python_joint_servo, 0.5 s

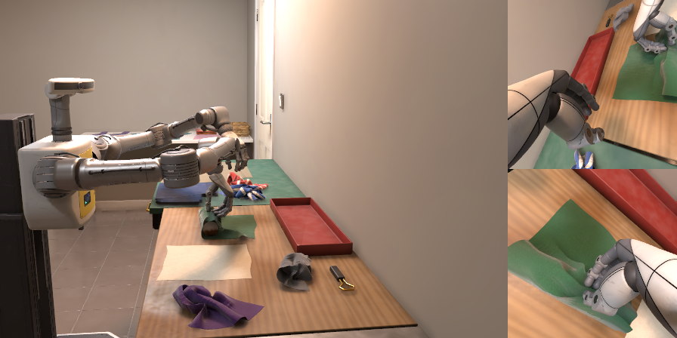R joints 89 39 -72 90 -94 87 -112, 558 -3 69, -45 -1 -90, 90 2 -45, 7, tips 17 38 132, 24 58 131, 6 64 131, -11 76 131. L joints 66 70 -41 108 94 -72 3, 655 263 174, 0 0 -100, -65 76 0, 31, tips 15 -27 134, 25 -74 135, 7 -74 135, -11 -74 131. Torso joints 554. Base. Camera 522 -1627 571, 11 97 -21, 99 -11 1
right.servo_j([1.558, 0.681, -1.259, 1.563, -1.644, 1.522, -1.962])
right.gripper.move(0.007)
right.move_thumb(0.017, 0.038, 0.132)
right.move_index(0.024, 0.058, 0.131)
right.move_middle(0.006, 0.064, 0.131)
right.move_ring(-0.011, 0.076, 0.131)
left.servo_j([1.153, 1.227, -0.709, 1.879, 1.649, -1.259, 0.045])
left.gripper.move(0.031)
left.move_thumb(0.015, -0.027, 0.134)
left.move_index(0.025, -0.074, 0.135)
left.move_middle(0.007, -0.074, 0.135)
left.move_ring(-0.011, -0.074, 0.131)
torso.move(0.554)
base.move(0.000, 0.000, 0.000)

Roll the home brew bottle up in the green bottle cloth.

right.servo_j([1.518, 0.633, -1.262, 1.428, -1.503, 1.601, -2.068])
right.gripper.move(0.034)
right.move_thumb(0.014, 0.023, 0.134)
right.move_index(0.024, 0.074, 0.136)
right.move_middle(0.006, 0.075, 0.135)
right.move_ring(-0.011, 0.075, 0.131)
left.servo_j([1.154, 1.228, -0.708, 1.880, 1.650, -1.259, 0.045])
left.move_index(0.025, -0.074, 0.136)
